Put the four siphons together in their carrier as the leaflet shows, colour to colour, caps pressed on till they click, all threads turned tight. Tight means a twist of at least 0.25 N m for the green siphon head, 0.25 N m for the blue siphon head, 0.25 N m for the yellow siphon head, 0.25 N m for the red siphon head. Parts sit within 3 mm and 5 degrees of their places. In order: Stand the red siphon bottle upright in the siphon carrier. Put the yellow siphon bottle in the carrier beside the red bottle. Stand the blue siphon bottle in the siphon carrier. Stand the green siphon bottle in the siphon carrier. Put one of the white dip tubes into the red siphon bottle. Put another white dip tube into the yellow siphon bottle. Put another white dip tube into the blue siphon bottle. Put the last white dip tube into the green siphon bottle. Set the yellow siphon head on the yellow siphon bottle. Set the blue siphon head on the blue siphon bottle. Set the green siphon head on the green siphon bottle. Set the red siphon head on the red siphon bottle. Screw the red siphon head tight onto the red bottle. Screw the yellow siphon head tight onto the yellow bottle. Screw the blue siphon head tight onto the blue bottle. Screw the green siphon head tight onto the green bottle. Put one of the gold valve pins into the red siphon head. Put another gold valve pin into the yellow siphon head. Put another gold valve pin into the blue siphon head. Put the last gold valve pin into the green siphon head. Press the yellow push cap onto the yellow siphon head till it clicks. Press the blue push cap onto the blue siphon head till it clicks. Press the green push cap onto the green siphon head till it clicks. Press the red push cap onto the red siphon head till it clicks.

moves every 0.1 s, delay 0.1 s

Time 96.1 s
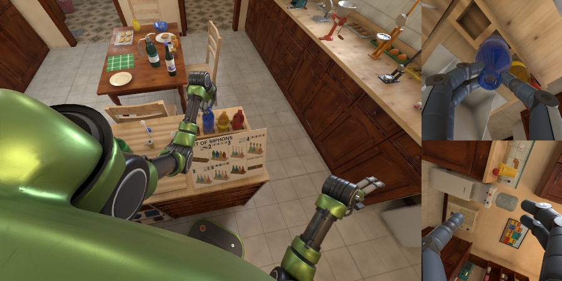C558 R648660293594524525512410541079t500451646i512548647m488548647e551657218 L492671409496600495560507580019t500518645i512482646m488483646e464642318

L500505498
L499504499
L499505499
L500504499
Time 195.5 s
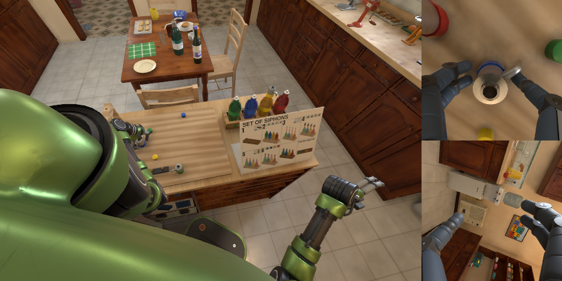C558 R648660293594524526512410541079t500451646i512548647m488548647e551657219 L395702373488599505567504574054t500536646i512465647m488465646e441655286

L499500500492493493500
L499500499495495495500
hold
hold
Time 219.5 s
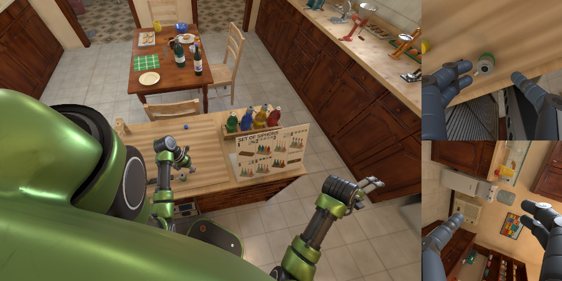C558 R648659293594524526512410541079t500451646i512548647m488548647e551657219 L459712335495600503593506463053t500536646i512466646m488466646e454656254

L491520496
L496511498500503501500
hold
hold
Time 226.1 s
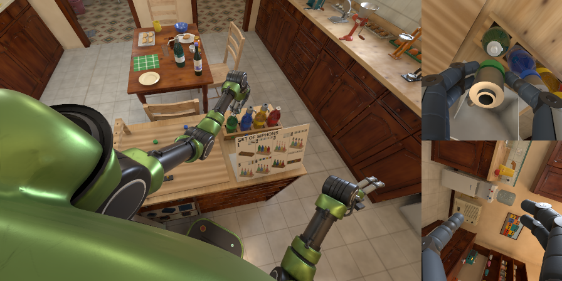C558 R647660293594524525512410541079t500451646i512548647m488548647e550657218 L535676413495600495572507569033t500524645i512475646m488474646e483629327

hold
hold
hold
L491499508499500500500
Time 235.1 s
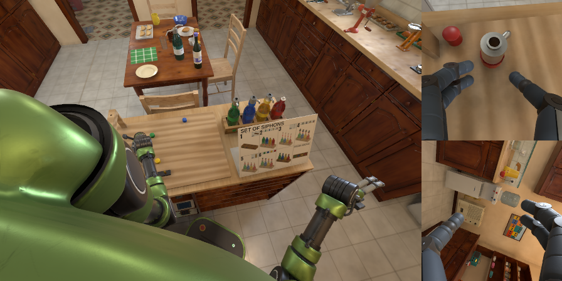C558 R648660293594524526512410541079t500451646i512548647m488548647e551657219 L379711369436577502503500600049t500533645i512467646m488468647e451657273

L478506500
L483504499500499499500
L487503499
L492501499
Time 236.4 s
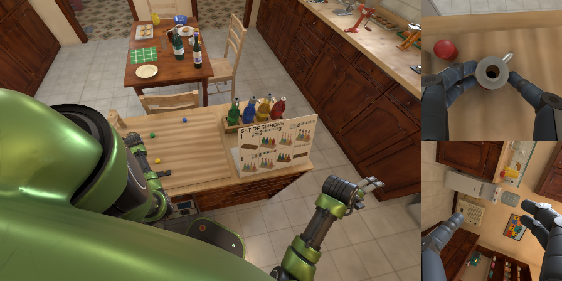C558 R648660293594524525512410541079t500451646i512548647m488548647e551657219 L370713369440580499499500600039t500529646i512473647m488472647e447657278

Lt500495500i500506500m500505500
Lt500501500i500506500m500500499
Lt500498499i500502499m500502499
Lt500492498i500505498m500507499
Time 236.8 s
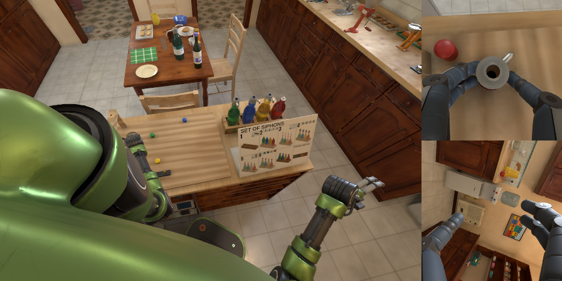C558 R648660293594524525512410541079t500451646i512548647m488548647e551657219 L370713369440580499499500600035t500528646i512478647m488473647e447657278

L500500499t500485496i500509497m500511498
Lt500482494i500513496m500514497
Lm500514496
L502498499
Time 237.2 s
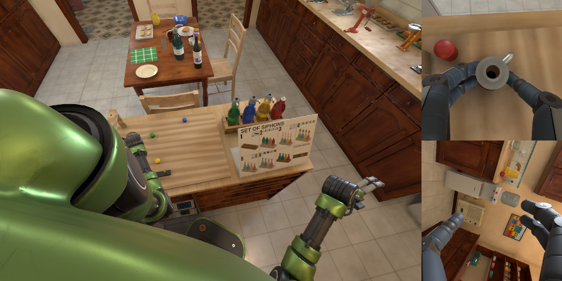C558 R648660293594524525512410541079t500451646i512548647m488548647e551657219 L370713369440580499499500600031t500524645i512479647m488474647e447657278

L505496499m500515496
L511494499i500513496
L518493499
L526494499501504500500
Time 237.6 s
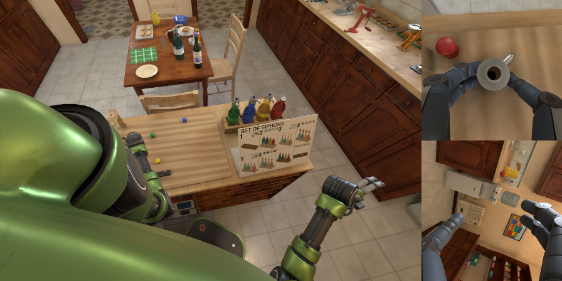C558 R648660293594524525512410541079t500451646i512548647m488548647e551657219 L372712369440580499499500600030t500524644i512480647m488474647e448657277

L530495499501510500500
L530496500500516500500
L525497499500519500500
L519498500500521500500
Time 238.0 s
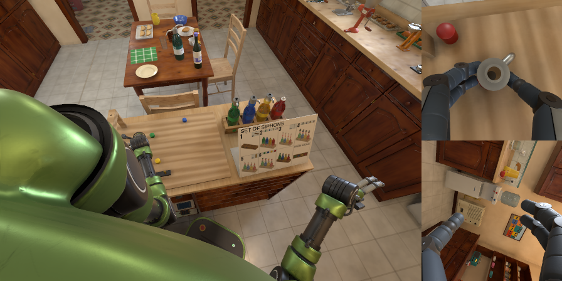C558 R648660293594524525512410541079t500451646i512548647m488548647e551657219 L381711369440580506510500599030t500524644i512480647m488474647e451657272

L514499500500522500500
L511499500500523500500
L510499500501523500500
L509499500501523500500
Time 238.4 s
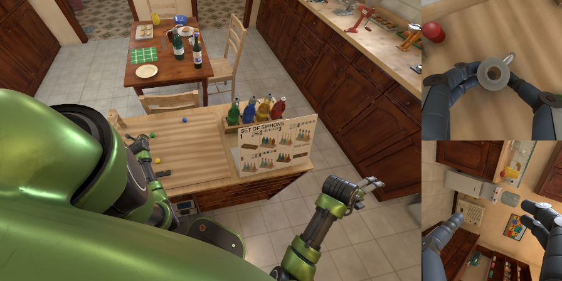C558 R648660293594524525512410541079t500451646i512548647m488548647e551657219 L386711370443580520534500594030t500524644i512480647m488474647e454657267

L509499501501523500500
L509499502500523500500
L510500502500524500500
L511500502501522500500
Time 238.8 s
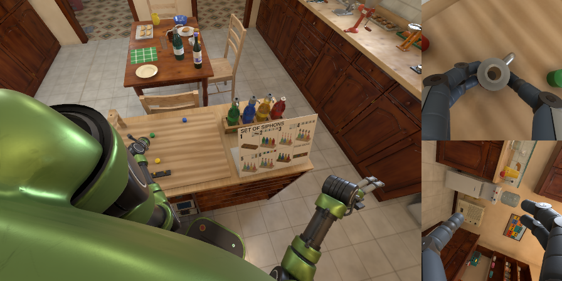C558 R648660293594524525512410541079t500451646i512548647m488548647e551657219 L389711371450580534556500583029t500524644i512480647m488474647e455657266

L511501502501520500500
L511501502501516500500
L510502502500513500500
L510502502500509500500t500486496
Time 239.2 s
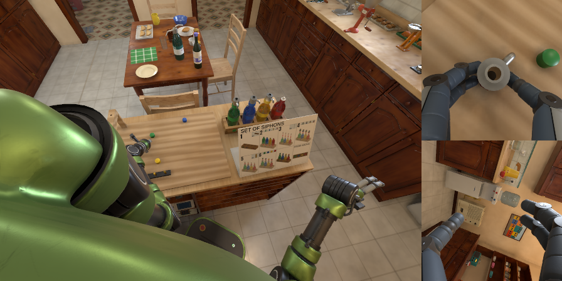C558 R648660293594524525512410541079t500451646i512548647m488548647e551657219 L393712372459579544573500569029t500524644i512480647m488474647e455657266

L509503502500506500500
L508503501
L505502500500502500500
hold
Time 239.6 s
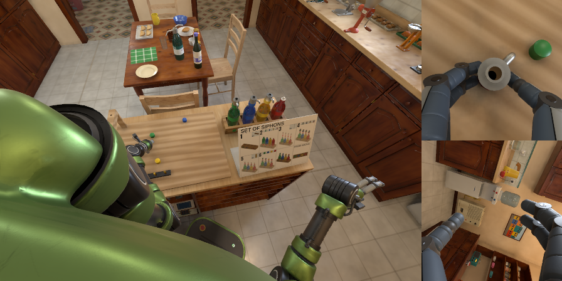C558 R648660293594524525512410541079t500451646i512548647m488548647e551657219 L396713373462579547577500563030t500524645i512480647m488475647e455657266

hold
hold
Lt500489497i500509497m500510497
Lt500496499i500503499m500504499
Lt500501500i500499500m500499500
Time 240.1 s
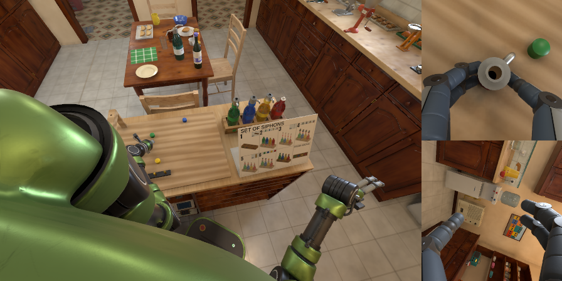C558 R648660293594524525512410541079t500451646i512548647m488548647e551657219 L396713373462579547578500563030t500524645i512480647m488475647e454657266

Lt500502500i500498500m500498500
Lt500503500i500497500m500497500
Lt500504500i500496500m500496500
Lt500511500i500486499m500491500
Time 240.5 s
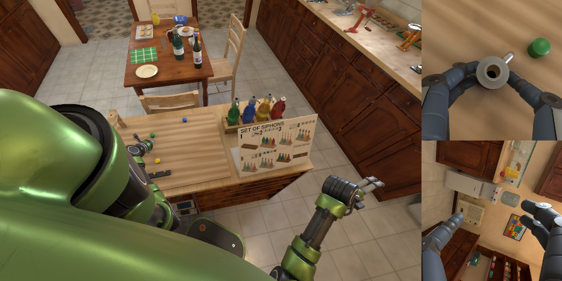C558 R648660293594524525512410541079t500451646i512548647m488548647e551657219 L396713373462580547578500563035t500527645i512477647m488472647e455657266

Lt500509501i500488500m500494500
Lt500505501i500492500
Lt500501500i500498500
hold
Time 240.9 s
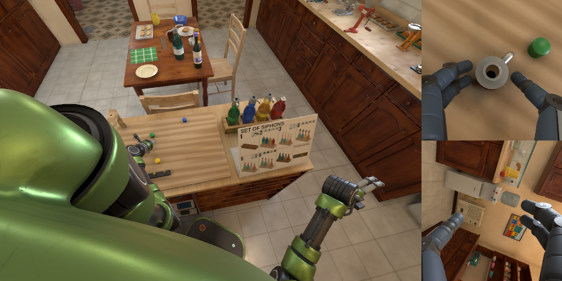C558 R648660293594524525512410541079t500451646i512548647m488548647e551657219 L396713373462580547578500563054t500536646i512465647m488465647e455657266

L499499500498499498500
L499500501494497496500
L499500501490495493500
L499500501487493491500
L498500502486492489500
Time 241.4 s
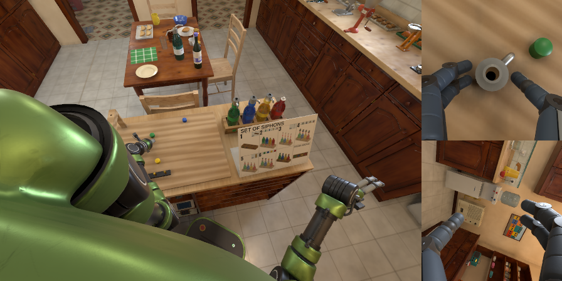C558 R648660293594524525512410541079t500451646i512548647m488548647e551657219 L396714373464583542576500565054t500536645i512465647m488465647e453657268

L499500502485492488500
L498500502484492487500
L498500501484491486500
L498500501484491486500
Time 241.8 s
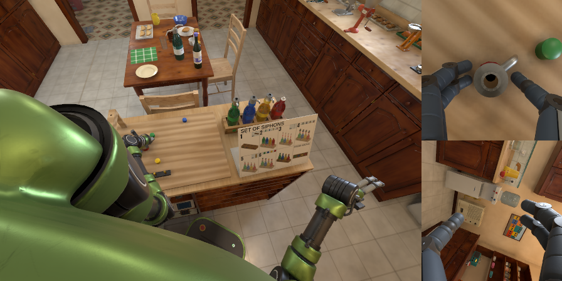C558 R648660293594524526512410541079t500451646i512548647m488548647e551657219 L396714373472593525570502571054t500536645i512465647m488465647e448657276

L498500501485491486500
L498500501486492487500
L498500501488492488500
L499500500490494490500
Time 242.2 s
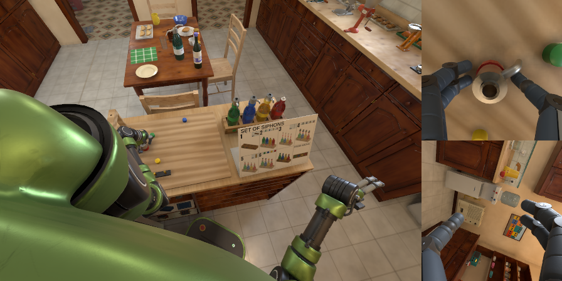C558 R648660293594524526512410541079t500451646i512548647m488548647e551657219 L396715374486599507563504577054t500536645i512465647m488465647e441655285

L499500500492495492500
hold
L500499500498498497500
hold
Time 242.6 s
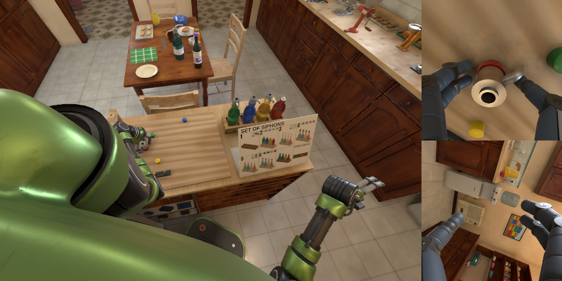C558 R648660293594524526512410541079t500451646i512548647m488548647e551657219 L396715374495600496559506580054t500536645i512465647m488465647e437653291

hold
hold
Lt500495500i500505500m500505500
hold
Lt500495500i500505500m500505500
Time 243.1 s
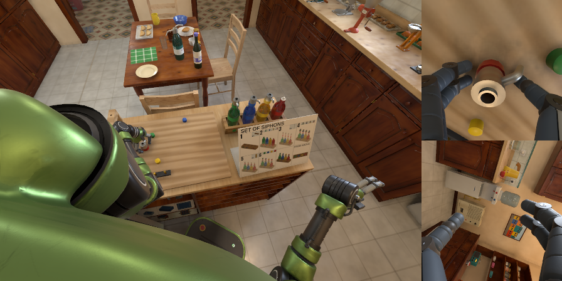C558 R648660293594524525512410541079t500451646i512548647m488548647e551657219 L396715374497600496558505581052t500535645i512466647m488466647e437653291

Lt500495500i500505500m500505500
Lt500495500i500505500m500505500
Lt500495500i500506500m500506500
Lt500495500i500506500m500506500
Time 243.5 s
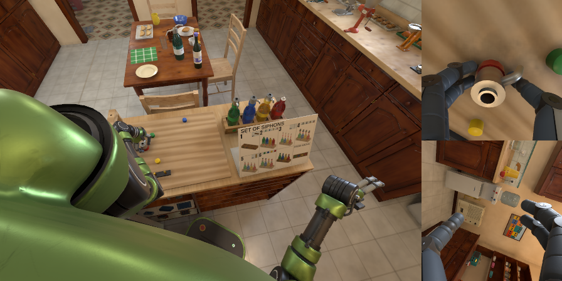C558 R648660293594524525512410541079t500451646i512548647m488548647e551657219 L396715374497600496558505581039t500528645i512472647m488472647e437653291

Lt500499500i500501500m500501500
Lt500491497i500506498m500507498
Lt500483494i500512496m500513496
Lt500478491i500517494m500517494
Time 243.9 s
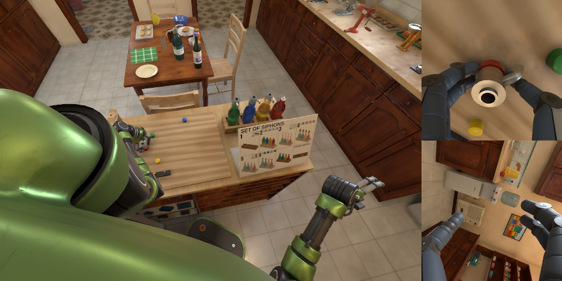C558 R648660293594524525512410541079t500451646i512548647m488548647e551657219 L396715374497600496558505581035t500527645i512475647m488474647e437653291

Lt500480493
L500498498500503500500t500480493i500517495m500518494
L500496498500508500500
L500495499500514500500
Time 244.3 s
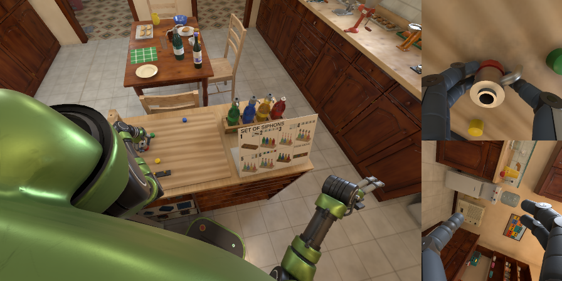C558 R648660293594524525512410541079t500451646i512548647m488548647e551657219 L396715374497600496559506581033t500525644i512475646m488475647e437653291

L501496499500518500500
L501497499500520500500
L501498499500521500500
L501500498500520500500
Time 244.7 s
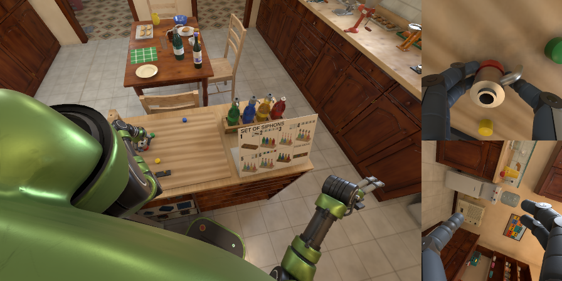C558 R648660293594524525512410541079t500451646i512548647m488548647e551657219 L396714374496600496572506569033t500525644i512475646m488475647e435652293

L500501499500517500500
L500501499500512500500
hold
hold
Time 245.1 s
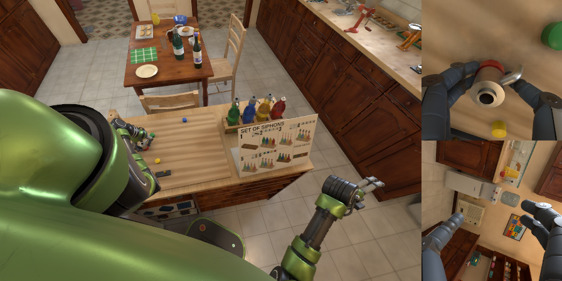C558 R648660293594524525512410541079t500451646i512548647m488548647e551657219 L396715374495600497584506554033t500525644i512475646m488475647e434651296

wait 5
L501498498
hold
hold
hold
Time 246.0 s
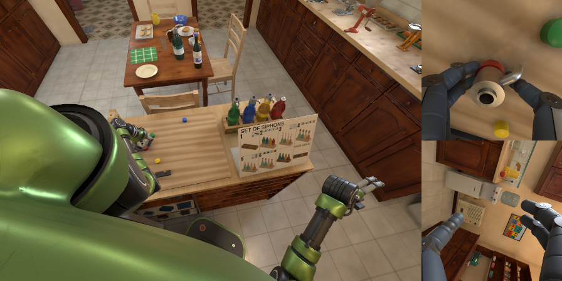C558 R648660293594524525512410541079t500451646i512548647m488548647e551657219 L396715374495600497585506552033t500525644i512475646m488475647e433651296

Lt500485495i500513496m500514496
Lt500495499i500504499m500505499
Lt500501500i500499500m500499500
Lt500502500i500498500m500498500
Lt500503500i500497500m500497500
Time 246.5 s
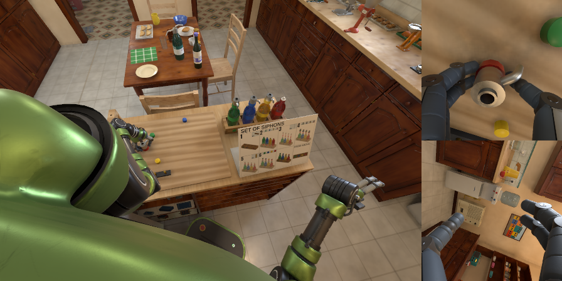C558 R648660293594524525512410541079t500451646i512548647m488548647e551657219 L396715374495600497585506552036t500527645i512474647m488473647e434651296

Lt500503500i500496500m500496500
Lt500508500i500492500m500493500
hold
Lt500505501
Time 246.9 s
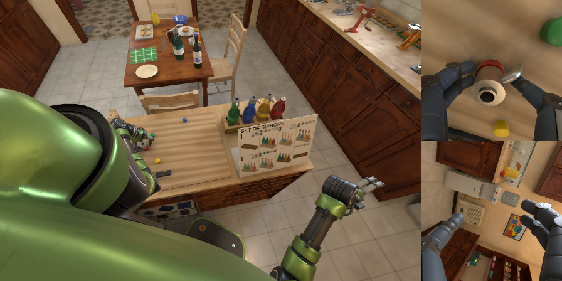C558 R648660293594524525512410541079t500451646i512548647m488548647e551657219 L396715374495600497585506552047t500533645i512468647m488468647e433651296

hold
L500498499
L500489498
L500477498
L500465498
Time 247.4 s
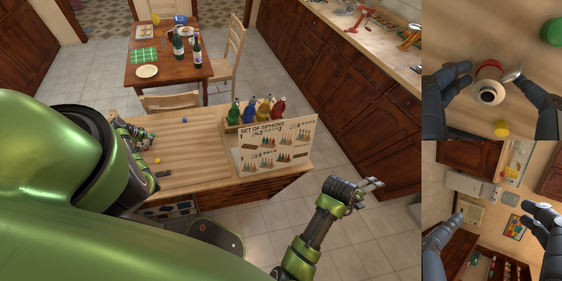C558 R648660293594524525512410541079t500451646i512548647m488548647e551657219 L396714374495600497585506552053t500536646i512465647m488465647e434651296

L500459499500499500500
L500462499500495500500
L500468499500489500500
L500479499500483500500
